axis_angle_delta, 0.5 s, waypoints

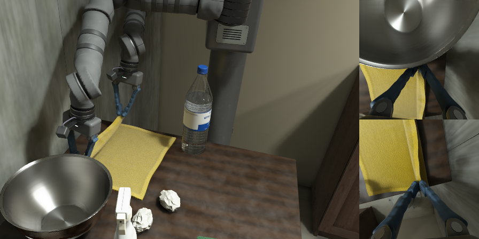R 378 291 814, 11 19 -98, 97 -25 6, 3. L 442 576 807, 11 9 -99, 92 -37 7, 4. Camera 135 1292 1464, 3 -84 -55, -99 -8 7

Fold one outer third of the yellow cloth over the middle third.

right position: -4.5 0.7 -3.2; rotation: 0.18 0.15 0.97 22.3; gripper: 3.0
left position: -3.8 0.8 -3.3; rotation: 0.48 -0.23 -0.85 9.1; gripper: 3.0
